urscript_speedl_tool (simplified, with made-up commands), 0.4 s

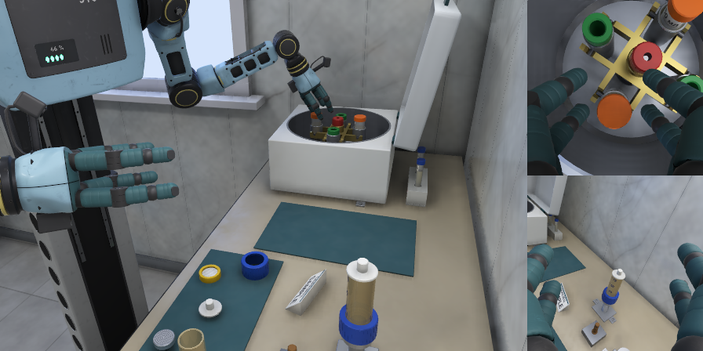R -136 202 427, 91 10 41, 42 -29 -86, 104, tips 19 -60 132, 19 61 132, -19 61 132, -19 -61 132. L 152 395 1202, 46 88 11, 24 0 -97, 46, tips 19 31 131, 19 -31 132, -19 -32 132, -19 33 132. Base. Camera 602, -2 45 89, 100 5 0

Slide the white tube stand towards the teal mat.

right: speedl(in_tool([0.000, 0.000, 0.000, 0.00, 0.00, 0.00]), a=5)
right: rq_move(91)
right: set_thumb([0.000, 0.029, 0.001])
right: set_index([0.000, -0.026, 0.001])
right: set_middle([0.000, -0.026, 0.001])
right: set_ring([0.000, 0.026, 0.001])
left: speedl(in_tool([0.071, 0.130, -0.093, -0.12, 0.07, 0.23]), a=5)
left: rq_move(153)
left: set_thumb([0.000, 0.000, 0.000])
left: set_index([0.000, 0.000, 0.000])
left: set_middle([0.000, 0.003, -0.002])
left: set_ring([0.000, -0.002, 0.000])
set_base([0.000, 0.000, 0.000])
